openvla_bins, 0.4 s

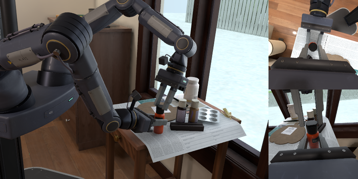R 94 110 972, 80 8 60, 55 31 -77, 35. L 97 54 952, -38 92 6, -62 -30 73, 32. Camera 484, 5 -94 -34

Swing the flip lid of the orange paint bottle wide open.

128 128 128 128 128 128 67 128 127 127 128 128 128 62
